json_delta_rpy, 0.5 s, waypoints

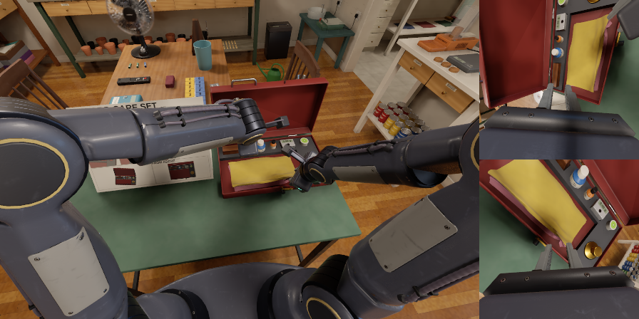R 406 -254 94, 47 1 -88, 69 -63 36, 28. L 473 -97 215, 54 -13 -83, -84 -1 -55, 22. Base. Head -9 52. Camera 46 -12 674, 61 -9 -78, -15 -99 0

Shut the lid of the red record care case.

{"right": {"position": {"x": -25.4, "y": 12.8, "z": -2.9}, "rotation": {"roll": 15.2, "pitch": 9.6, "yaw": -25.0}}, "left": {"position": {"x": 80.1, "y": -6.0, "z": 98.7}, "rotation": {"roll": -6.0, "pitch": 1.3, "yaw": -3.9}}, "base": {"forward": 0.0, "left": -0.2, "turn_left": 0.0}, "head": {"pan": -0.1, "tilt": 0.0}}
